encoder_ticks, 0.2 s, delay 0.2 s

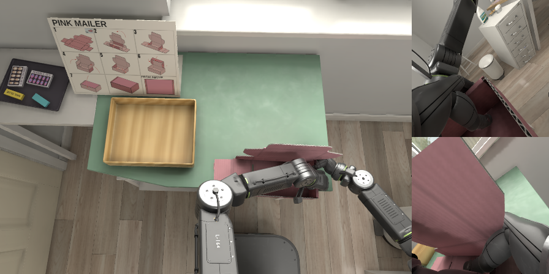R joints 16 33 -42 79 123 -27 0, 502 -74 834, -6 98 -18, 97 2 -23, 58, tips 13 2 104, 18 73 105, 3 73 105, -11 74 102, -23 74 92. L joints 57 10 -95 79 77 -41 -30, 408 -117 798, 0 1 -100, 7 100 1, 29, tips 12 -19 104, 18 -60 105, 3 -61 105, -10 -60 102, -23 -79 90. Torso joints 776. Base. Camera 282 252 1829, 28 1 -96, 2 -100 0
2233,2423,1573,2947,3453,1740,2043,58,13,2,104,18,73,105,3,73,105,-11,74,102,-23,74,92,2700,2167,966,2946,2929,1586,1711,29,12,-19,104,18,-60,105,3,-61,105,-10,-60,102,-23,-79,90,776,0,0,2048

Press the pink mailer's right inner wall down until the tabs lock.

2216,2401,1603,2925,3471,1716,1998,54,2,7,103,18,73,105,3,73,105,-11,74,102,-23,75,91,2742,2188,983,3019,2921,1545,1772,29,12,-19,104,18,-60,105,3,-61,105,-10,-60,102,-23,-73,92,775,0,0,2048
